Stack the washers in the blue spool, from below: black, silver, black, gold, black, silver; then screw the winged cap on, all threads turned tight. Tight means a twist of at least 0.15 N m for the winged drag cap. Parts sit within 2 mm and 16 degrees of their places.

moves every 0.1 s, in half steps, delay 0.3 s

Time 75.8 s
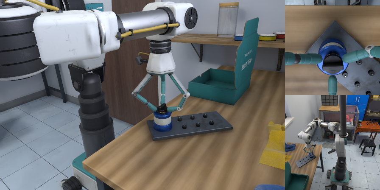C523 R511578399500600500593500536038t500475667i522512668m478513667e450506335

Rt500499500i501500500m504497500
Rt500504498i494497497m504497498
R499500503500504500500
R499498503500530500500
R499500503500562500500m504498498
R501500502500598500500
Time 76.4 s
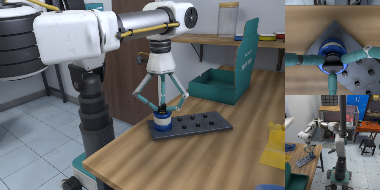C523 R511577399500600500593500536029t500479667i519511667m482511667e450506335

R499500503498620501500t500502499i494497498m505497498
R499500503498634501500t500503499i494497497
R499500503500638500500i493496497m506496497
R499500503500640500500t500504498i492496496m507496496
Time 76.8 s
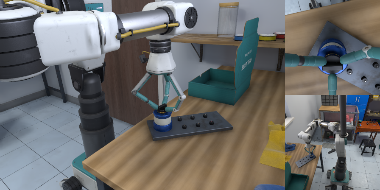C523 R511577399500600500600500509027t500482666i518510667m482510667e450507335

R498500501500640500500t500505498i491496496m508496496e494510499
R499500503500640500500
R501500502500640500500t500506497i490495495m509494495
R501500502500640500500t500507497i489494495m510494495
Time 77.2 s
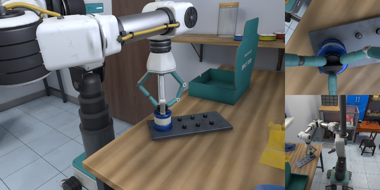C523 R511577399500600500578500437027t500482666i518510667m482510667e450509336

R501500502498642501500
R501500502498642501500t500508496i487493494m512493494
R501500502500642500500
R501500502500640500500t500509495i486492493m514492493e493512500
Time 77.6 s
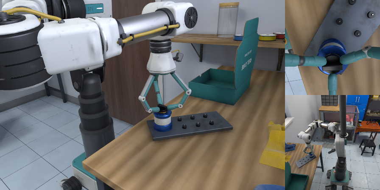C523 R511577399500600500509500400027t500482666i518510667m482510667e450511336

R501500502500640500500
R501500502500640500500
R501500502501640502500
R501500502501640502500
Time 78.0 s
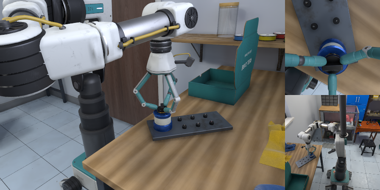C523 R511578399500600500435500424027t500482666i518510667m482510667e450513336

R501500502499640503500
R501500502498640501500
R501500502498640501500
R501500502500640500500e491514501
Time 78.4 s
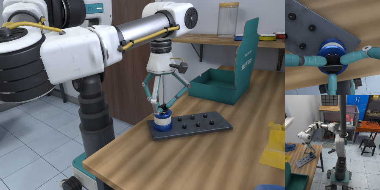C523 R511578399500600501400500494027t500482665i518510667m482510667e450516337

R501500502500640500500
R501500502500640500500
R501500502500640500500
R501500502500640500500
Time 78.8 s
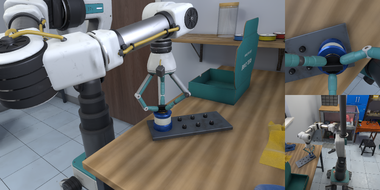C523 R511578399500600500426500567027t500482665i518510667m482511667e450519337

R501500502501638502500
R501500502501626502500
R500500500501608502500
R500500500500574500500
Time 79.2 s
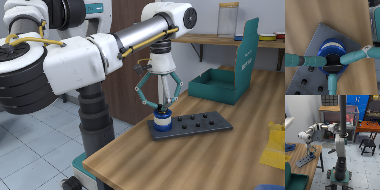C523 R511578399500600500497500600027t500482665i518510667m482511667e449522338

hold
hold
hold
hold
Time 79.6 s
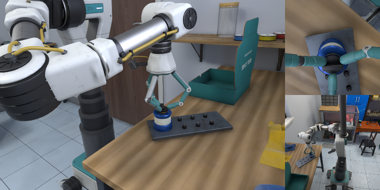C523 R511578399500600501557499582027t500482665i518510667m482511667e449525339

hold
Rt500505498i492496497m507496497
Rt500499500i499500500m501500500
Ri501500500m499500500
Rt500498500i502501500m498501500
Rt500497500i502501500m497501500
R499500503t500496500i502502500m497502500
Ri502502500
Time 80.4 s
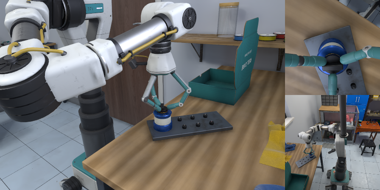C523 R511578399501600501563499578027t500482665i519510667m482511667e449525339

hold
R500498504500484500500t500498501
R499498503500454500500t500498502
R499496503500420500500t500498502e498480494
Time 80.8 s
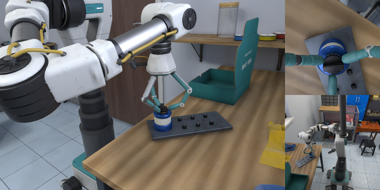C523 R511578399501600501562499578035t500478665i521512667m479513667e449525339

R499496503500392500500
R501498502499374498500
R499498503499366498500
R499498503499362498500
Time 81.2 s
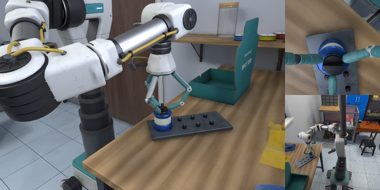C523 R511578399500600501545499589037t500476667i522513667m479513667e449524339

R499498503500362500500
R501498502500362500500
R499498503500362500500
R499498503499362498500
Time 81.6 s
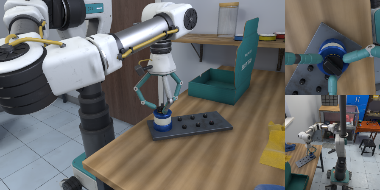C523 R511578399500600501473499596038t500475667i522513667m479513667e449521338

R499498503499362498500
R499498503499362498500e498478494
R499498503500362500500
R499496503500362500500
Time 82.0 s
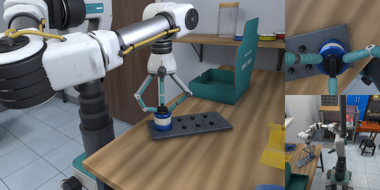C523 R511578399499600501413499549038t500475667i522513667m479513667e450518337

R499498503500362500500
R499498503500362500500
R499498503500362500500
R499498503500362500500
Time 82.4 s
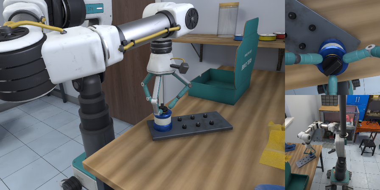C523 R511578399499600500404499472038t500475667i522513667m479513667e450515336

R499498503502362499500
R499498503502362499500
R499498503500362500500e494482494
R499498503499362498500
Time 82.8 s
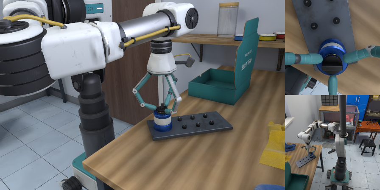C523 R511578399499600499452499412038t500475667i522513667m479513667e451512336

R499498503499362498500
R499498503500362500500
R500498500500362500500
R501498502500370500500
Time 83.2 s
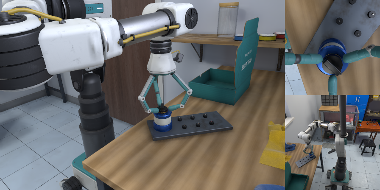C523 R511578399500600499529499404038t500475667i522513667m479513667e451510336

R499498503500382500500
R499498503500410500500
R499498503500446500500
hold
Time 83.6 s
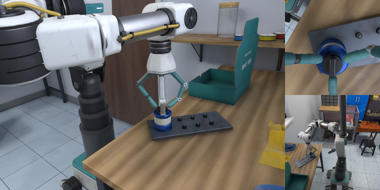C523 R512578399500600500588499452038t500475667i522513667m479513667e450508335

hold
hold
hold
Rt500503500i498499500m502498500
